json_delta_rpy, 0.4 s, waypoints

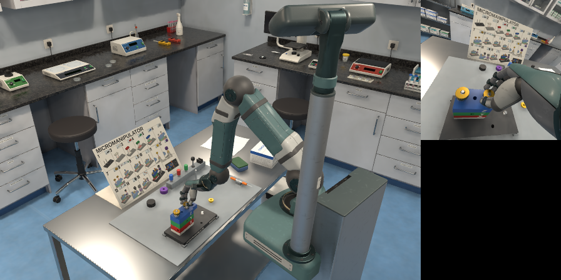R 513 122 135, 10 36 -93, 97 -26 0, 19, tips 18 30 124, 25 61 125, 5 67 125. Base. Camera -471 875 1125, 65 -58 -49, -67 -74 0

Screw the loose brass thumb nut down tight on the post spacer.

{"arm": {"position": {"x": -0.6, "y": -3.0, "z": 0.1}, "rotation": {"roll": 0.2, "pitch": 0.2, "yaw": -0.2}, "grip": 0.49, "thumb": {"thumb_x": -5.0, "thumb_y": -15.2, "thumb_z": 0.0}, "index": {"index_x": -0.3, "index_y": 15.9, "index_z": 0.0}, "middle": {"middle_x": 0.9, "middle_y": 8.9, "middle_z": -0.1}}}
